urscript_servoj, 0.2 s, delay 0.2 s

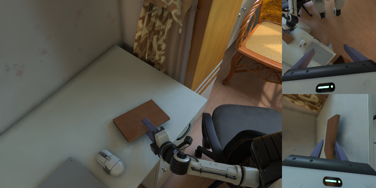R joints -25 3 20 116 -47 -57 -23, 313 -566 799, 35 -84 -42, -18 38 -91, 47. L joints 132 -7 -105 57 135 -97 62, 434 -70 1192, 0 0 -100, 0 100 0, 128. Torso joints 375. Camera 387 -19 1777, -6 -59 -80, -100 10 0
servoj([-0.4379, 0.0475, 0.3421, 2.0308, -0.8177, -0.9991, -0.4075]) # right
rq_move(162) # right
servoj([2.2976, -0.1241, -1.8312, 1.0002, 2.3565, -1.6989, 1.0786]) # left
rq_move(0) # left
set_torso([0.375])

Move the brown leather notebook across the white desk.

servoj([-0.4273, 0.0716, 0.3577, 2.0991, -0.5977, -1.1406, -0.5686]) # right
rq_move(163) # right
servoj([2.2980, -0.1227, -1.8310, 1.0020, 2.3566, -1.6984, 1.0790]) # left
